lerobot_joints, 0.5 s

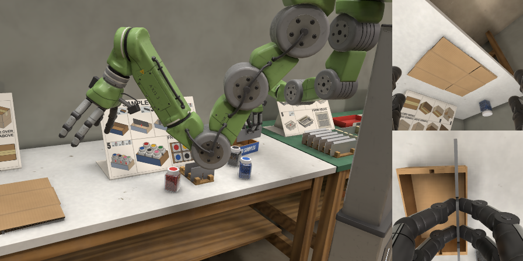R joints 26 11 46 41 138 121 -60, 531 -420 113, 0 0 -100, -99 15 0, 0, tips 18 -6 146, 18 6 147, -18 6 146, -18 -6 146. L joints 37 38 -28 135 107 165 2, 477 485 302, 39 25 -89, -41 91 8, 126, tips 18 74 147, 18 -74 147, -18 -74 147, -18 74 147. Torso joints 848. Base. Camera -274 974 594, 60 -74 -30, -76 -64 7
{"right_j1.pos": 26.4, "right_j2.pos": 11.2, "right_j3.pos": 46.2, "right_j4.pos": 40.6, "right_j5.pos": 138.3, "right_j6.pos": 121.2, "right_j7.pos": -59.6, "right_grip.pos": 0, "right_thumb_x.pos": 18.4, "right_thumb_y.pos": -6.2, "right_thumb_z.pos": 146.5, "right_index_x.pos": 18.4, "right_index_y.pos": 6.4, "right_index_z.pos": 147.0, "right_middle_x.pos": -18.4, "right_middle_y.pos": 6.5, "right_middle_z.pos": 145.8, "right_ring_x.pos": -18.4, "right_ring_y.pos": -6.3, "right_ring_z.pos": 145.6, "left_j1.pos": 37.1, "left_j2.pos": 38.5, "left_j3.pos": -27.7, "left_j4.pos": 135.2, "left_j5.pos": 106.6, "left_j6.pos": 165.3, "left_j7.pos": 2.0, "left_grip.pos": 100, "left_thumb_x.pos": 18.4, "left_thumb_y.pos": 74.0, "left_thumb_z.pos": 146.6, "left_index_x.pos": 18.4, "left_index_y.pos": -74.1, "left_index_z.pos": 146.5, "left_middle_x.pos": -18.4, "left_middle_y.pos": -74.1, "left_middle_z.pos": 146.5, "left_ring_x.pos": -18.4, "left_ring_y.pos": 74.1, "left_ring_z.pos": 146.5, "t1.pos": 847.5, "forward.pos": 0.0, "left.pos": 0.0, "turn_left.pos": 0.0}

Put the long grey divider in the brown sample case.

{"right_j1.pos": 22.6, "right_j2.pos": 18.6, "right_j3.pos": 40.2, "right_j4.pos": 37.2, "right_j5.pos": 140.1, "right_j6.pos": 118.1, "right_j7.pos": -54.1, "right_grip.pos": 0, "right_thumb_x.pos": 18.4, "right_thumb_y.pos": 15.9, "right_thumb_z.pos": 133.8, "right_index_x.pos": 18.4, "right_index_y.pos": -26.1, "right_index_z.pos": 126.2, "right_middle_x.pos": -18.4, "right_middle_y.pos": -22.6, "right_middle_z.pos": 127.7, "right_ring_x.pos": -18.4, "right_ring_y.pos": 22.6, "right_ring_z.pos": 127.6, "left_j1.pos": 37.1, "left_j2.pos": 38.6, "left_j3.pos": -27.7, "left_j4.pos": 135.1, "left_j5.pos": 106.6, "left_j6.pos": 165.4, "left_j7.pos": 2.0, "left_grip.pos": 100, "left_thumb_x.pos": 18.4, "left_thumb_y.pos": 74.0, "left_thumb_z.pos": 146.6, "left_index_x.pos": 18.4, "left_index_y.pos": -74.1, "left_index_z.pos": 146.5, "left_middle_x.pos": -18.4, "left_middle_y.pos": -74.1, "left_middle_z.pos": 146.5, "left_ring_x.pos": -18.4, "left_ring_y.pos": 74.1, "left_ring_z.pos": 146.5, "t1.pos": 847.5, "forward.pos": 0.1, "left.pos": -0.1, "turn_left.pos": 0.0}
